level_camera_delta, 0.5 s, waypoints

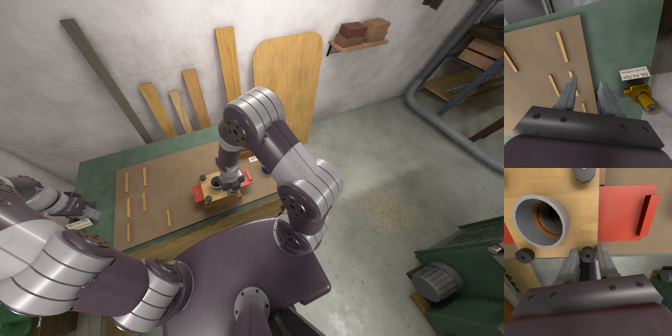R -82 678 319, -1 100 -1, 86 1 50, 35. L -604 624 188, 0 100 1, -100 0 -1, 40. Base. Camera 1618, 0 84 54, 100 0 0

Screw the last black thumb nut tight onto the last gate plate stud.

R500501500500546501466 L500500500 B500500500
